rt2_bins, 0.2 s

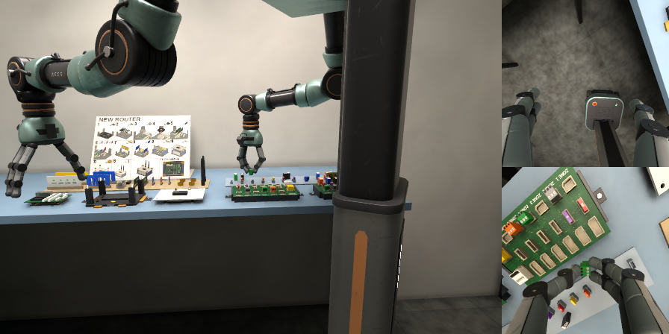R 356 -365 83, 1 -3 -100, 100 1 1, 10, tips 0 -14 145, 12 13 147, -12 13 147. L 545 237 155, 0 0 -100, 0 -100 0, 126, tips 0 75 145, 12 -74 147, -12 -74 147. Base. Camera -186 606 334, 48 -85 -21, -87 -49 -1

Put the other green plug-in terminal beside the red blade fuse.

0 120 172 128 129 125 47 255 128 128 128 128 128 128 128 128 128 128 128 128 128 128 128 0 128 128 128 128 128 128 128 128 128 128 128 128
